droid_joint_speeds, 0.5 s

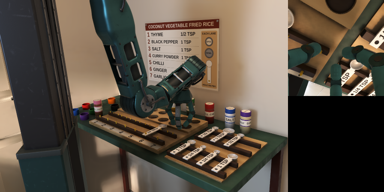R joints -35 6 104 42 -109 102, 302 237 76, -1 -2 -100, 62 -79 1, 33, tips 0 -35 152, 17 10 153, -18 10 152. Torso joints 811. Base. Camera 109 -698 479, 6 96 -28, 99 -8 -7

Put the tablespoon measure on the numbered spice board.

[0.51, 0.49, -0.80, -0.06, -0.05, -0.64, 0.77, 0.000, 0.000, 0.000, 0.000, 0.000, 0.000, 0.000, 0.000, 0.000, 0.000, 0.000, 0.000, 0.000]
